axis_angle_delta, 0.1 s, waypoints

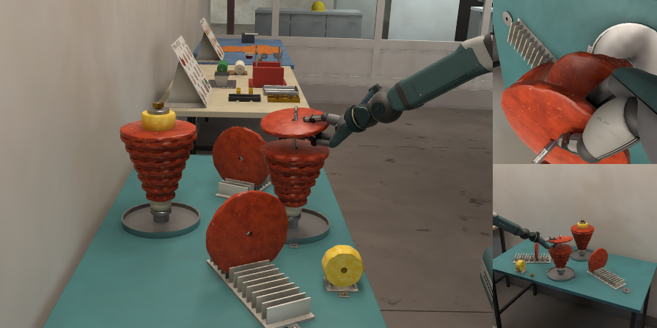R 438 594 298, 37 92 11, 28 0 -96, 7, tips 14 36 124, 18 59 125, 4 58 125. Base. Camera -1013 484 665, 93 17 -31, 19 -98 2

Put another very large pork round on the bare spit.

position: 0.0 0.0 -1.1; rotation: -0.90 0.44 0.03 2.4; gripper: 0.3; thumb: 0.1 -0.1 0.0; index: -0.1 0.2 0.0; middle: 0.0 0.1 0.0
base: 0.0 0.0 0.0
